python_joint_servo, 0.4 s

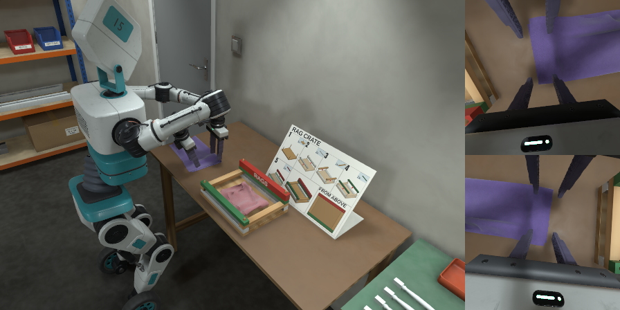R joints 118 25 -126 137 -110 62 -61, 360 -102 50, 34 2 -94, -6 -100 -4, 52. L joints 85 -13 -87 54 83 -92 -116, 480 -109 51, 0 4 -100, 6 100 4, 52. Torso joints 305. Base. Camera -269 -1211 941, 51 66 -56, 81 -59 4
right.servo_j([2.059, 0.428, -2.195, 2.386, -1.926, 1.079, -1.065])
right.gripper.move(0.052)
left.servo_j([1.483, -0.234, -1.522, 0.943, 1.445, -1.612, -2.027])
left.gripper.move(0.052)
torso.move(0.305)
base.move(0.000, 0.000, 0.000)

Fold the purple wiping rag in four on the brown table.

right.servo_j([1.974, 0.378, -2.259, 2.336, -2.044, 1.050, -1.007])
right.gripper.move(0.042)
left.servo_j([1.429, -0.205, -1.582, 1.002, 1.430, -1.539, -1.989])
left.gripper.move(0.041)
